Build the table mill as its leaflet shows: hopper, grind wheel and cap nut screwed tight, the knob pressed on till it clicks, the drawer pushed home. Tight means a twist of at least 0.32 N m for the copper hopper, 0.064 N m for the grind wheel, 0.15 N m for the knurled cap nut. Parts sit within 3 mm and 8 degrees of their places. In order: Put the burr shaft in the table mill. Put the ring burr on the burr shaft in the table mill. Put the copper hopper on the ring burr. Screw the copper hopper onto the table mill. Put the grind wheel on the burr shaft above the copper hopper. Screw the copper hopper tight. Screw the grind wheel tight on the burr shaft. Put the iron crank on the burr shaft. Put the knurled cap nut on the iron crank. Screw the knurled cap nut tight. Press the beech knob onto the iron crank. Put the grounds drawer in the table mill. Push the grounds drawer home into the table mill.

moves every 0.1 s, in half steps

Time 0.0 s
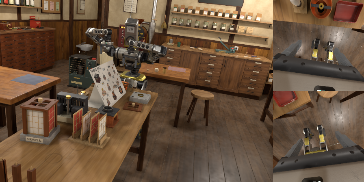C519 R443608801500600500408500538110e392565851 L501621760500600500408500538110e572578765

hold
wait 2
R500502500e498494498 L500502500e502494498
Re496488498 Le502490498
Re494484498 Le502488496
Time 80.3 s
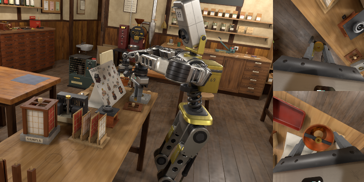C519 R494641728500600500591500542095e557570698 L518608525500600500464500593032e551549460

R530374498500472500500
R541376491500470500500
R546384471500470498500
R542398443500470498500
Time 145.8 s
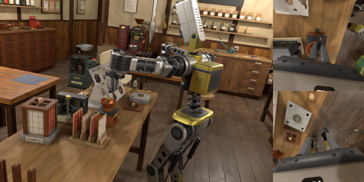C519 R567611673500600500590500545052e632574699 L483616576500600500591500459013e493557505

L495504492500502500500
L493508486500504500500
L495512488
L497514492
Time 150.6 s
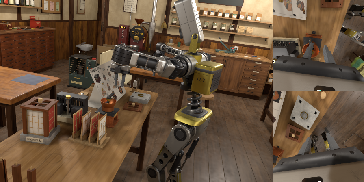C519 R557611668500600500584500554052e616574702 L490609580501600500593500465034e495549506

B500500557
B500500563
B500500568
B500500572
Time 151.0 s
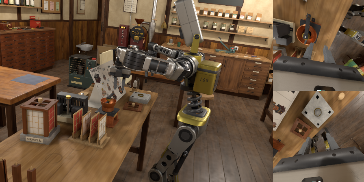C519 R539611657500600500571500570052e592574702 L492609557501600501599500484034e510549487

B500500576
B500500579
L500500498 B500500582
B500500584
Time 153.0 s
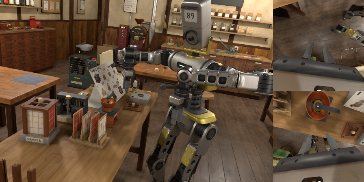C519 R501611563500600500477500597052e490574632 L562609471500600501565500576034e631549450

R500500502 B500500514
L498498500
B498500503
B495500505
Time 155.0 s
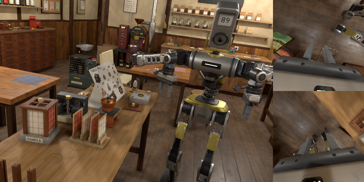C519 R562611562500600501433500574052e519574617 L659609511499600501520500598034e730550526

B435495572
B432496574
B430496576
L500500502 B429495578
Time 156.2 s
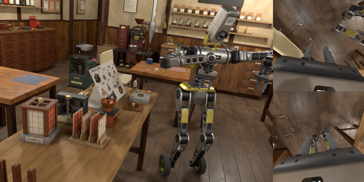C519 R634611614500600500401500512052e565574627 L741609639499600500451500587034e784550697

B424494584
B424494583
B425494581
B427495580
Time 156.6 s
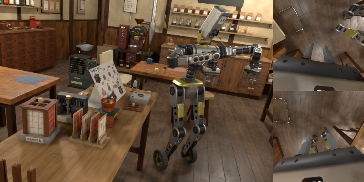C519 R648611642499600500401500487052e578574638 L745609693499600500431500572034e773550760

B429495579
B430495577
B431495575
B433496573
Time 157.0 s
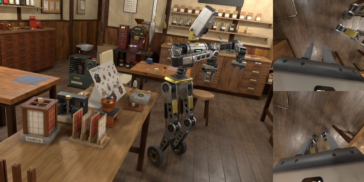C519 R654611667499600500406500467052e588574650 L739609737499600499418500557034e749550814

B436496571
B439496568
B441496564
B444497561
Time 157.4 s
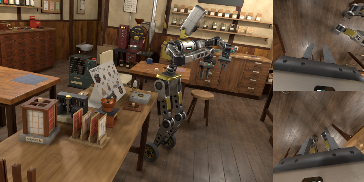C519 R655611693500600500414500448052e593574663 L724609779499600499408500538034e718550856

B447497558
B450498555
B453498551
B457498548
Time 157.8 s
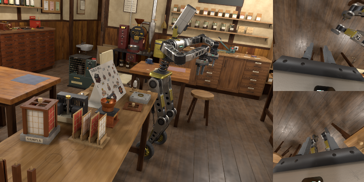C519 R651611717500600500426500433052e596574674 L702609814499600499402500520034e687550885

R500500498 B460498544
L502500498 B464499539
B468499534
L500500498 B472499530
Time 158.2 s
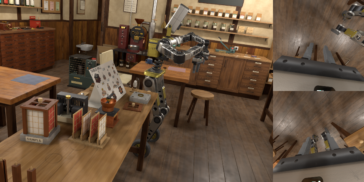C519 R646611731500600500434500425052e596574682 L685609834500600499400500508034e662549902

R500502498 B476500526
B481500522
B485500518
L502500498 B489500513
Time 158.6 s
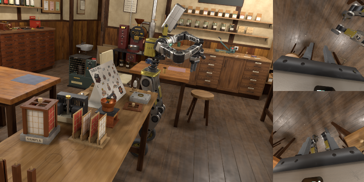C519 R642611739500600500439500420052e596574687 L675609844500600499400500501034e647549911

R500500498 L502500498 B493500507
B496500503
B495500501
B489500502
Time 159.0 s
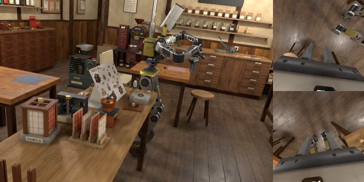C519 R641611740500600500441500420052e596574688 L672609846499600499400499500034e643549912

B479500504
B470500506
B462500508
B455499509
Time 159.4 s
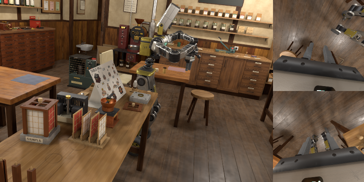C519 R631611745500600500442500419052e586574691 L660609851499600499400499498034e630549917

B448499510
B442499511
B438500513
B434499514
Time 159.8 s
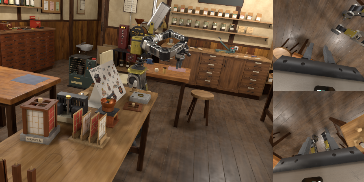C519 R610611753500600500445500417052e567574699 L636609861500600499400499495034e603549925

B431499514
B429499514
B429499514
B429499514
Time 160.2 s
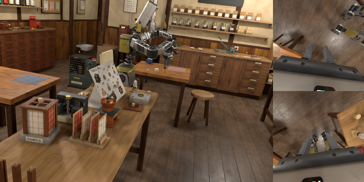C519 R586611762500600500448500415052e543574707 L608609870500600499400500491034e569549935

B431499514
B434499513
B437499513
B442500512
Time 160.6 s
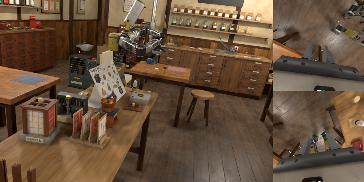C519 R557611772500600500452500412052e519574713 L574609881500600499401500487034e537549942

B447500511
B454500509
B461499507
B469500506
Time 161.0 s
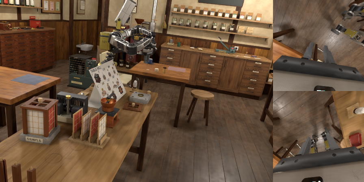C519 R538611777500600500454500411052e502574718 L552609886500600499401500484034e513549947

B477500505
B486500503
B494500500
B499500494
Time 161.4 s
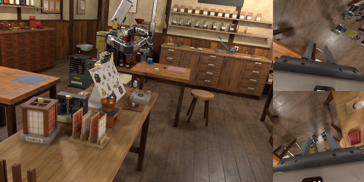C519 R532611779500600500455500411052e496574719 L545609888500600499401500483034e505549949

B501500483
B500500469
R498500498 L500500498 B499500457
B499500447
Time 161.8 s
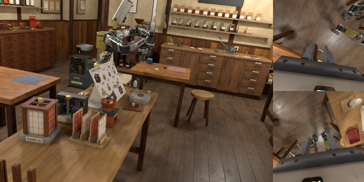C519 R527611772500600500448500415052e487574715 L549609880500600499400499491034e515549943

L500500498 B500500438
L502500498 B500500430
R500500498 L502500498500502500500 B500500425
B500500423
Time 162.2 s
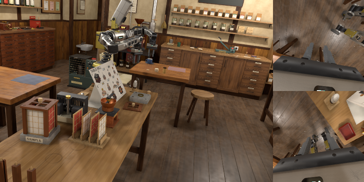C519 R513611756500600500432500427052e462574709 L556609858499600499401499512034e535549927

B500500423
B500500424
B500500428
B500500434
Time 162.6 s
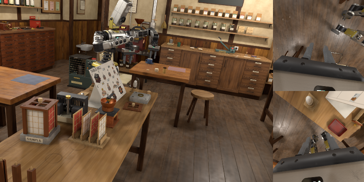C519 R494611743500600500417500444052e433574709 L559609832499600500406499534034e554549904

B500500442
B500500451
L500500502 B500500463
R502500502 B500500475
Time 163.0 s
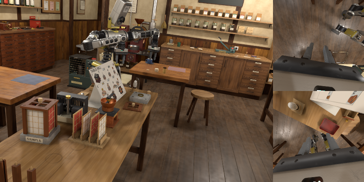C519 R479611737500600500410500457052e414574712 L557609815499600500412499548034e563549887

L500500502 B500500488
L500500502500498500500
hold
hold
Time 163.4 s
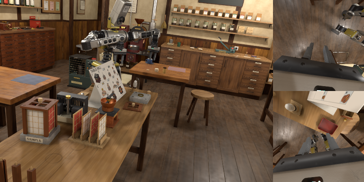C519 R478611737500600500409500459052e412574713 L557609813499600500413499549034e564549885

hold
R484480507500504500488e490476499
R465458512500510500500e470448498
R438438506500516500500e442440502
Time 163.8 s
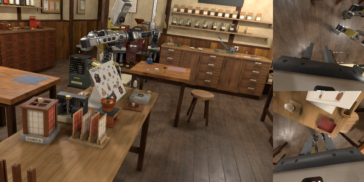C519 R474607738500600500407500462040e409569712 L557609813499600500413499549034e564549885

R417430490500520500500e417456512
R407442458500522500500e395478521
R405460428500524500500e388488534
R409478406500524502500
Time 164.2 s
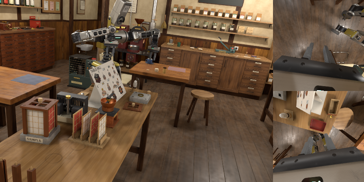C519 R456595730500600500403500477040e388563717 L557609813499600500413499549034e564549885

R415490396500524502500
R418498391500524502500
R420502389500524500500
R422506389500524500500
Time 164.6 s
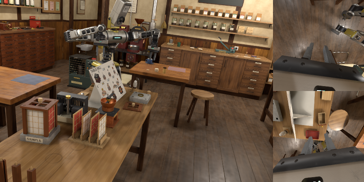C519 R440593710500600500400500493040e373563725 L557609813499600500413499549034e564549885

R424512389498524502500
R430530390498522502500
R439550392498522502500
R451574399498524502500
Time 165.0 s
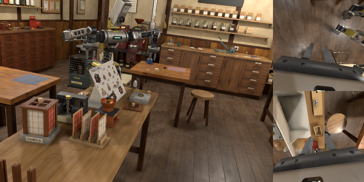C519 R423599685500600501401500512040e369564728 L557609813499600500413499549034e564549885

R466592410498524502500
R481610425498524500500
R492620436498524500500
R498624442498524500500
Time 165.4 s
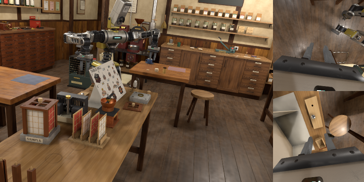C519 R418621668500600501405500530040e373568725 L557609813499600500413499549034e564549885

R502626446498522502500
R503620450498522502500
R501610456498520500500
R502584466498514500500
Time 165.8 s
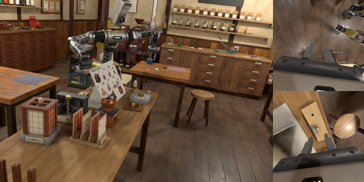C519 R418645658500600500411500545040e384576719 L557609813499600500413499549034e564549885

R502556478498510500500
R501528490
hold
R502504500
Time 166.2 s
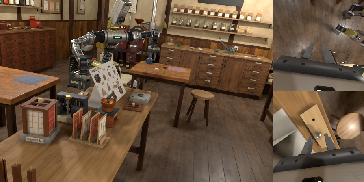C519 R418652655500600500413500549040e389579718 L557609813499600500413499549034e564549885

hold
hold
hold
hold
R502520504500496500500
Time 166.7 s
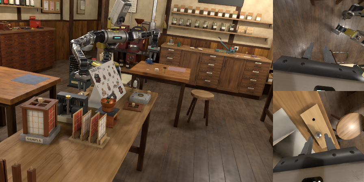C519 R418653655500600500413500549040e389579718 L557609813499600500413499549034e564549885

R504538506500492500500
R504542504500492500500
R502532500
R502518500
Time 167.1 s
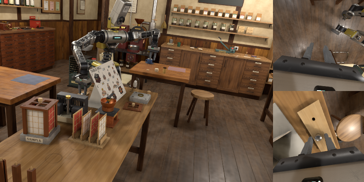C519 R419660655500600500411500545040e391582718 L557609813499600500413499549034e564549885

hold
hold
R500500500500500500460
hold
hold
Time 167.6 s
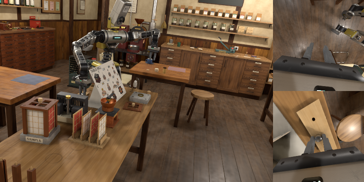C519 R419661655500600500411500545024e391583718 L557609813499600500413499549034e564549885

hold
hold
hold
R500476500e492482499
R500446500500498500500
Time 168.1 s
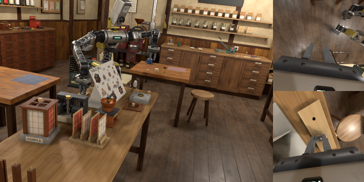C519 R419660655500600500410500544024e391581718 L557609813499600500413499549034e564549885

R498412506500482500500
R499394516500466500500
R498384532500456500500
R499386550502450500500
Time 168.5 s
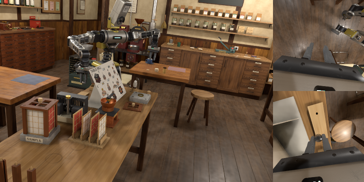C519 R419638659500600499403501525024e381573720 L557609813499600500413499549034e564549885

R499394570502448502500
R504404584502448500500
R515422597502448500500
R529440606502448500500
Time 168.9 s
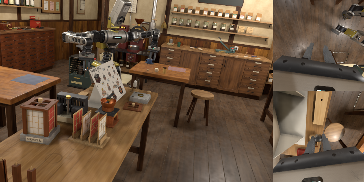C519 R421616679500600499402500482024e369566728 L557609813499600500413499549034e564549885

R546458613502450500500
R558472612502450502500
R568484612502448500500
R572494609502448500500
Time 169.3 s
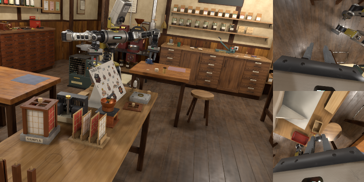C519 R433611702500600499415499447024e366565730 L557609813499600500413499549034e564549885

R574498609502448500500
R576500609502448500500
R578502609502448500500e561508458
R577502607502448500500e583508454
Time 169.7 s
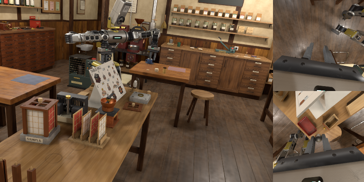C519 R449611725500600499441499419024e376567723 L557609813499600500413500549034e564549885

R583500601502450500500e603508451
R590502590502450500500
R598500561502452500500
R598500533502456500500
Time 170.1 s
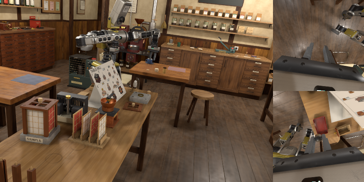C519 R466611740500600499470499405024e401569714 L557609813499600500413499549034e564549885

R577500507502468498500
R550500493500480498500
R523500490500490498500
hold
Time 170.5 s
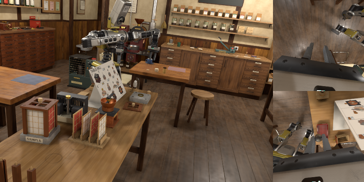C519 R478611740500600500487500401024e413570712 L557609813499600500413499549034e564549885

R500500498
hold
B500500501
B500500507
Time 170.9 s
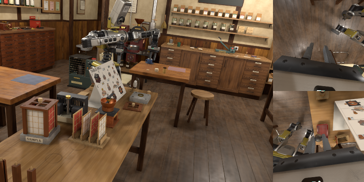C519 R478611740500600500487500401024e413570712 L557609814499600500413499549034e564549885

B500500518
B500500531
R502500502 L500500502 B500500543
B500500553
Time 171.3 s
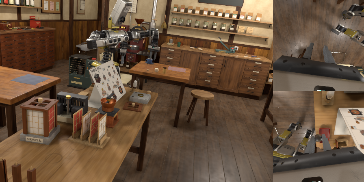C519 R488611744500600500497500400024e423570710 L558609825499600500408499540034e559549895

L500500502 B500500562
L500500502 B500500569
B500500574
L500500502 B500500577
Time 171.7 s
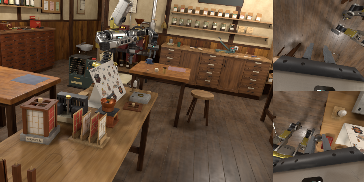C519 R505611755500600500518500402024e448570708 L558609849499600500402499520034e545549917

B500500578
R500498502 B500500576
B500500571
B500500565
